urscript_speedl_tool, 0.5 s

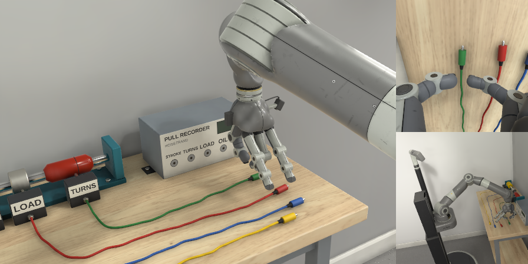R 98 572 1035, 0 100 0, 47 0 -88, 15, tips 0 -20 158, 30 124 157, 0 18 160, -30 124 157. Camera 624, -2 42 91, 100 5 0

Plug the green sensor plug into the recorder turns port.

speedl(in_tool([0.000, 0.000, 0.066, 0.00, 0.00, 0.00]), a=5)
rq_move(230)
set_thumb([0.000, 0.000, 0.000])
set_index([0.000, 0.000, 0.000])
set_middle([0.000, 0.000, 0.000])
set_ring([0.000, 0.000, 0.000])
